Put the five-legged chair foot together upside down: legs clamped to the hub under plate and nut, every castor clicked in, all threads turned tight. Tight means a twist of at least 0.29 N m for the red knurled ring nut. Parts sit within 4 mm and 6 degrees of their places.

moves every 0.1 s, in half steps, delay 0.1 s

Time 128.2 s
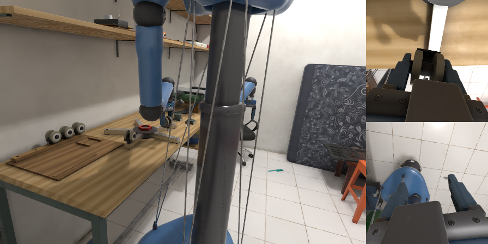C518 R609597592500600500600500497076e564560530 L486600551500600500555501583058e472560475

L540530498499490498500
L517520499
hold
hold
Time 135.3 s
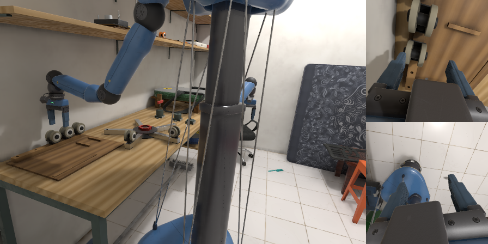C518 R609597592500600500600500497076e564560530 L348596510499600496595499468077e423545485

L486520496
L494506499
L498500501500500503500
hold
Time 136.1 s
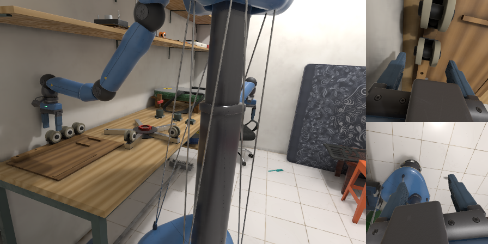C518 R609597592500600500600500497076e564560530 L343601509498600495593500464077e420543485

L500546500
L500542500
L500534500
L500518500
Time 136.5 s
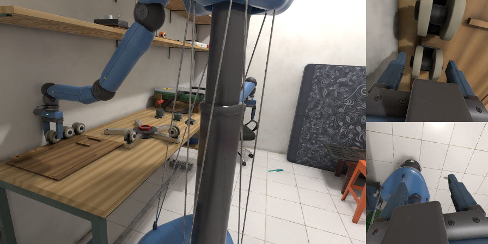C518 R609597592500600500600500497076e564560530 L343611509498600495593500464077e419542485

hold
hold
L500500500
hold
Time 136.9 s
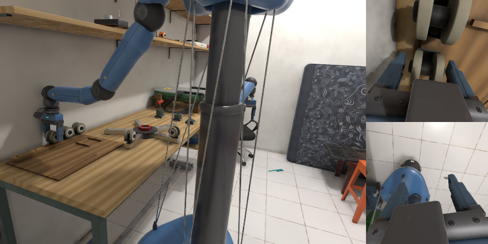C518 R609597592500600500600500497076e564560530 L343613509498600495593500464077e419542485

L500500500500500500460
L500498500500500500460
L500498500500500500460
L500500500500500500460
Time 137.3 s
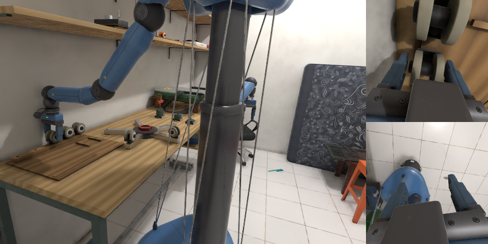C518 R609597592500600500600500497076e564560530 L343613509498600495593500464061e419542485

L500500500500500500460
L500500500500500500490
L500498500500500500490
L500488500500500500490
L500476500
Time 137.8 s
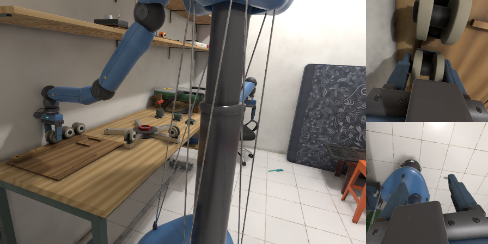C518 R609597592500600500600500497076e564560530 L343613509498600495593500464058e419542485

L501464502
L501456502
L501450502
L503442500
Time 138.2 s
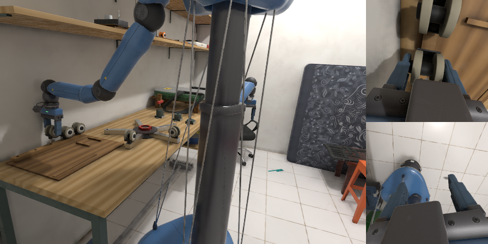C518 R609597592500600500600500497076e564560530 L343605509498600495593500464058e420543485

L503426500
L508418504500504500500
L541440521502516499500
L577472540500530497500
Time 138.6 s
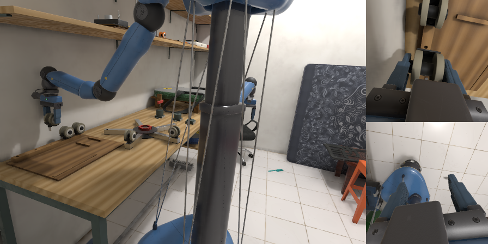C518 R609597592500600500600500497076e564560530 L347588511497600496591501459058e422544485

L592498562500540497500
L595516577502546499500
L589526590503550497500
L582528596503550497500
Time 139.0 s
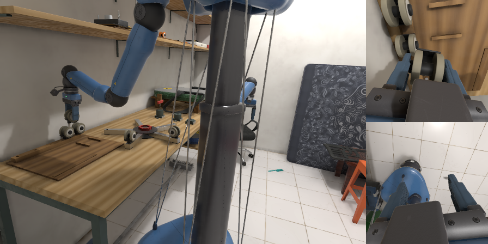C518 R609597592500600500600500497076e564560530 L365590524497600497576500435058e432550487

L574528600503548497500
L571526602500548497500
L566524606500548497500
L565524607503546497500
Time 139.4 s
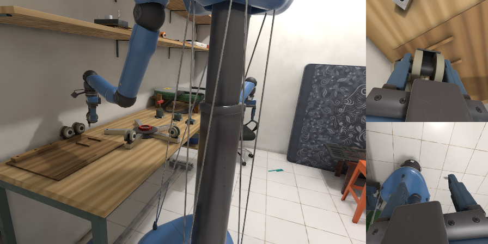C518 R609597592500600500600500497076e564560530 L381596547498600498546499411058e440551493

L561524603503544497500
L554524590502540499500
L538524565502530499500
L525524539502518499500
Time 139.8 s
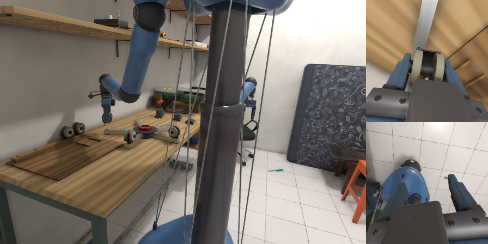C518 R609597592500600500600500497076e564560530 L394602568499600499516499401058e442548503

L511514517502508499500
hold
hold
hold
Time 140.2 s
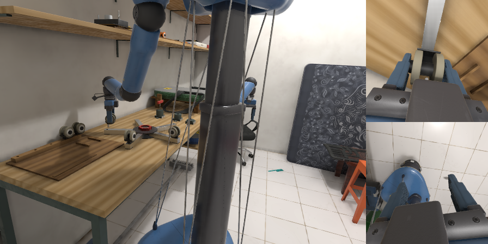C518 R609597592500600500600500497076e564560530 L396605571500600500510500401058e442547506

hold
L498500501
L494504499
L493508498
L493508498
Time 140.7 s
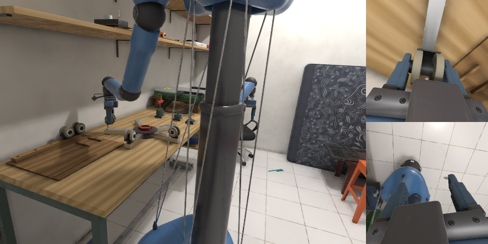C518 R609597592500600500600500497076e564560530 L395605571500600500510500401058e442546506

L495508497
L495508497
L496508498
L497508500
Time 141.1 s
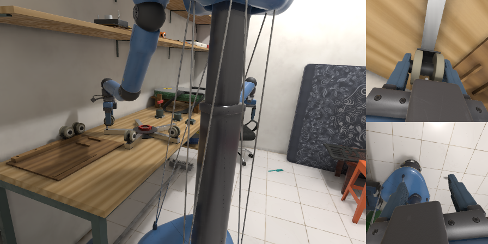C518 R609597592500600500600500497076e564560530 L394608571500600500510500401058e441546506

L500510500
L502510499
L502508499
hold
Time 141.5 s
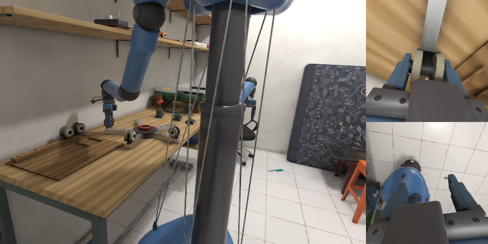C518 R609597592500600500600500497076e564560530 L394610571500600500510500401058e441546507

L500500500
hold
hold
L500506500
L500514500
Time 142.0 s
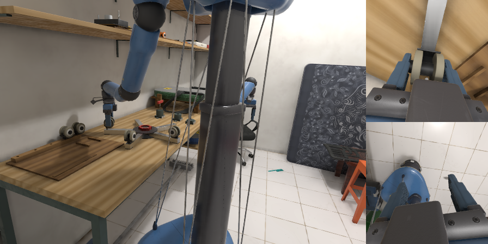C518 R609597592500600500600500497076e564560530 L394611571500600500510500401058e441546507

L500518500
L500518500
L502520499
L502528499
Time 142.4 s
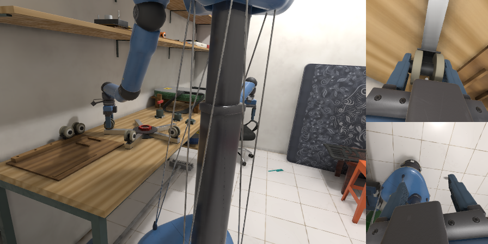C518 R610597592500600500600500497076e564560530 L394613571499600500511500401058e441545507

L500534500
L500540500
hold
hold
